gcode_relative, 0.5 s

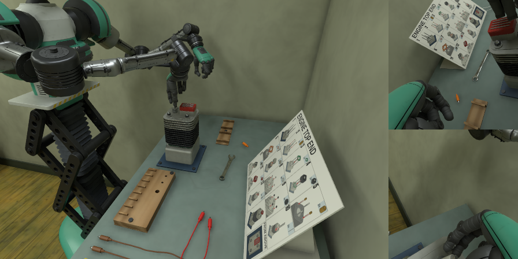R 445 66 254, 0 0 -100, -52 85 0, 17, tips 14 31 124, 24 63 125, 7 63 125, -10 40 66, -22 39 60. L 491 310 278, -1 2 -100, -77 64 2, 10, tips 18 -29 106, 18 -64 108, 7 -44 74, -10 -40 66, -21 -39 59. Base. Camera 747 -676 582, -25 83 -49, 96 28 -1

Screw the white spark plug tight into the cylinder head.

T1 G91 G1 X-0.6 Y0.6 Z0.3 A0.4 B0.1 C16.0 S17.4
T2 G91 G1 X0.0 Y0.0 Z0.0 A0.0 B0.0 C0.0 S10.0
